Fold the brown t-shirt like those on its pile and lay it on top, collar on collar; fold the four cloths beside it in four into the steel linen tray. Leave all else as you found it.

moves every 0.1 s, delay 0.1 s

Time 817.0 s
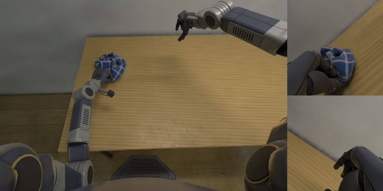C560 R537608397480596517487480597029t515516624i515578625m506543575r490541566l478539560e597552300 L446662369509591541480542412000t515456625i522446627m504451626r488453622l472451609e440630249 E500560

hold
L500494500
L500487502501499500500
L500480503501498500500
L501475504501498500500
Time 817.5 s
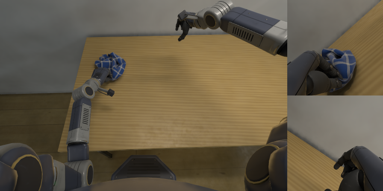C560 R537608397480596517487480597029t515516624i515578625m506543575r490541566l478539560e598552300 L446659370509590542481543412000t515456625i522446627m504451626r488453622l472451609e440630249 E500560

L503470504502498499500
L504467504502498499500
L505466504502498500500
L505466504502497500500
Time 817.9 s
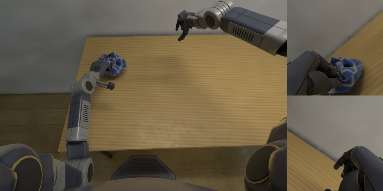C560 R537608397480596517487480597029t515516624i515578625m506543575r490541566l478539560e598552300 L448646373508589544484545412000t515456625i522446627m504451626r488453622l472451609e440630252 E500560

L506467502502497499500
L506467501503497499500
L508468500504497499500
L509468500505497499500
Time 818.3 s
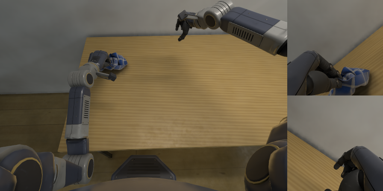C560 R537608397480596517487480597029t515516624i515578625m506543575r490541566l478539560e598552300 L450631374507587548489549413000t515456625i522446627m504451626r488453622l472451609e440630255 E500560

L510467500505497499500
L511467500505497499500
L513468499505497499500
L514468499505497498500
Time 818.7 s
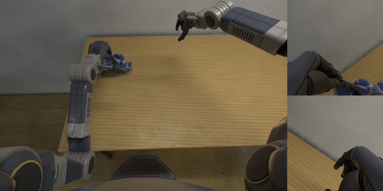C560 R537608397480596517487480597029t515516624i515578625m506543575r490541566l478539560e597552300 L455617374506584555494555417000t515456625i522446627m504452626r488453622l472451609e440629259 E500560

L514469499505497498500
L515469499505497499500
L515470499505497499500
L515470499505496499500
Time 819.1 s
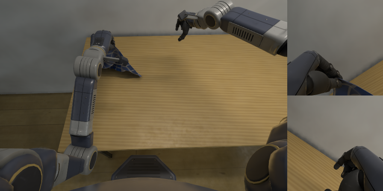C560 R537608397480596517487480597029t515516624i515578625m506543575r490541566l478539560e597552300 L462604375505579561499561421000t515456625i522446627m504452626r488453622l472451609e442628265 E500560

L515470498505496499500
L516469497504497499500
L516469497504497499500
L517469496505496500500
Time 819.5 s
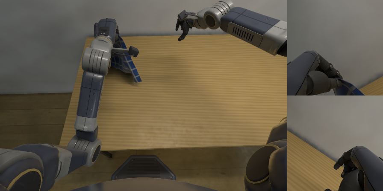C560 R537608397480596517487480597029t515516624i515578625m506543575r490541566l478539560e597552300 L469590374503575566504566425000t515456625i522446627m504452626r488453622l472451609e445625272 E500560

L518470495505496500500
L518470494505496500500
L519471494504497500500e510489520
L520473494504497500500
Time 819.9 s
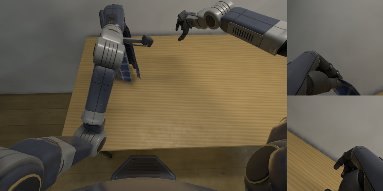C560 R537608397480596517487480597029t515516624i515578625m506543575r490541566l478539560e597552300 L476577373499570571508571430000t515456625i522446627m504452626r488453622l472451609e450621280 E500560

L521475494505496500500
L523478494505496500500
L525480494504496500500
L526483494503495500500
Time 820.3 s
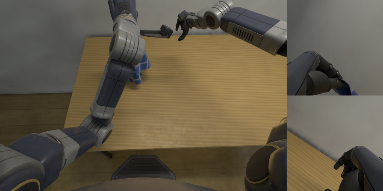C560 R537608397480596517487480597029t515516624i515578625m506543575r490541566l478539560e597552300 L486567371494565575512576435000t515456625i522446627m504452626r488453622l472451609e457616286 E500560

L526486494503495500500
L525488494503496501500
L520491494502497501500
L513494496502497500500
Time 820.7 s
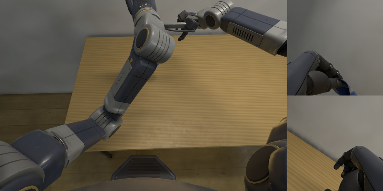C560 R537608397480596517487480597029t515516624i515578625m506543575r490541566l478539560e597552300 L497561369489562578515578440000t515456625i522446627m504452626r488453622l472451609e465611289 E500560

L506497498
hold
hold
hold
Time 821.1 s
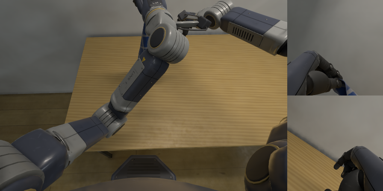C560 R537608397480596517487480597029t515516624i515578625m506543575r490541566l478539560e597552300 L500560368487561578517579441000t515456625i522446627m504452626r488453622l472451609e466610289 E500560

L499500498
hold
L499500497
hold
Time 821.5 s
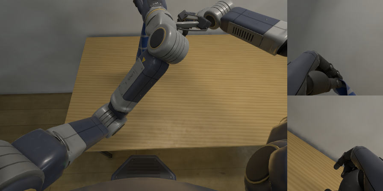C560 R537608397480596517487480597029t515516624i515578625m506543575r490541566l478539560e597552300 L500560368487561578517579441000t515456625i522446627m504452626r488453622l472451609e466611289 E500560

hold
hold
hold
hold
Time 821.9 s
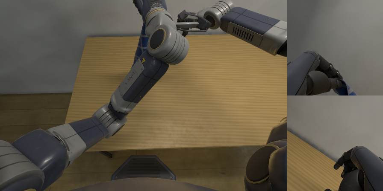C560 R537608397480596517487480597029t515516624i515578625m506543575r490541566l478539560e597552300 L500560368487561578516579441000t515456625i522446627m504452626r488453622l472451609e466611289 E500560

hold
hold
hold
hold
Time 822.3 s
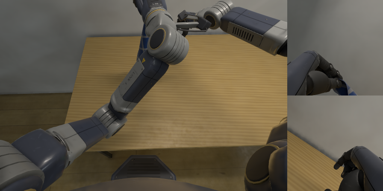C560 R537608397480596517487480597029t515516624i515578625m506543575r490541566l478539560e597552300 L500560368487561578516579441000t515456625i522446627m504452626r488453622l472451609e466611289 E500560

hold
hold
hold
hold
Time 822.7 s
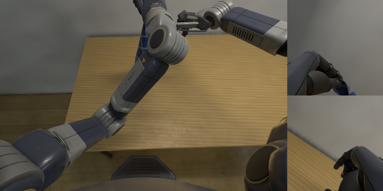C560 R537608397480596517487480597029t515516624i515578625m506543575r490541566l478539560e597552300 L500560368487561578516579441000t515456625i522446627m504452626r488453622l472451609e466611289 E500560

hold
hold
hold
hold
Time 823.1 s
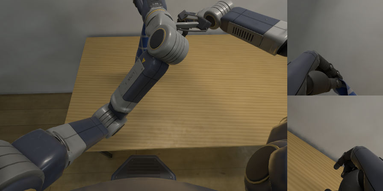C560 R537608397480596517487480597029t515516624i515578625m506543575r490541566l478539560e597552300 L500560368487561578516579441000t515456625i522446627m504452626r488453622l472451609e466611289 E500560

hold
hold
hold
hold
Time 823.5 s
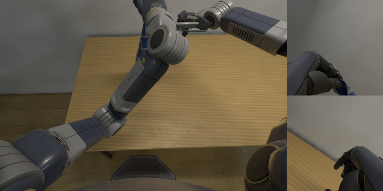C560 R537608397480596517487480597029t515516624i515578625m506543575r490541566l478539560e597552300 L500560368487561578516579441000t515456625i522446627m504452626r488453622l472451609e466611289 E500560

hold
hold
hold
hold
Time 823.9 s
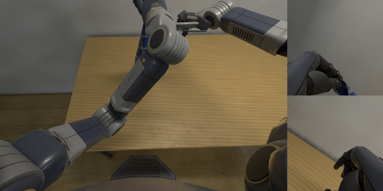C560 R537608397480596517487480597029t515516624i515578625m506543575r490541566l478539560e597552300 L500560368487561578516579441000t515456625i522446627m504452626r488453622l472451609e466611289 E500560

hold
hold
hold
hold
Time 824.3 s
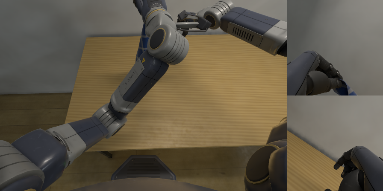C560 R537608397480596517487480597029t515516624i515578625m506543575r490541566l478539560e597552300 L500560368487561578516579441000t515456625i522446627m504452626r488453622l472451609e466611289 E500560

hold
hold
hold
hold
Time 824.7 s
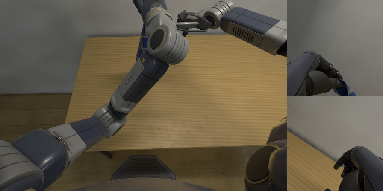C560 R537608397480596517487480597029t515516624i515578625m506543575r490541566l478539560e597552300 L500560368487561578516579441000t515456625i522446627m504452626r488453622l472451609e466611289 E500560

hold
hold
hold
hold
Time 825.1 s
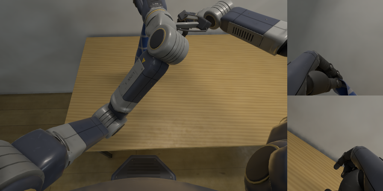C560 R537608397480596517487480597029t515516624i515578625m506543575r490541566l478539560e597552300 L500560368487561578516579441000t515456625i522446627m504452626r488453622l472451609e466611289 E500560

hold
Rt500498501i501503501m500500503r500499501
Rt500490502i502512502m499501518r500496510l500500502
Rt500480501i504520501m498520540r499505534l501499522
Rt501476498i505519499m498550545r497538553l498520545
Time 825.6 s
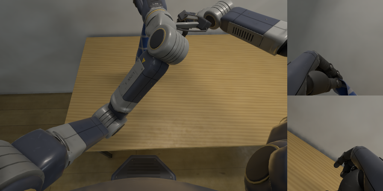C560 R537608397480596517487480597047t515506626i517590627m505545595r490537579l479537565e597552300 L500560368487561578516579441000t515456625i522446627m504452626r488453622l472451609e466611289 E500560

Rt501482497i502515497m499560531r498566543l492555543
Ri502508498r499560520l492560522
Rt500496499m500521500r500528503
Rr500512498l501515495
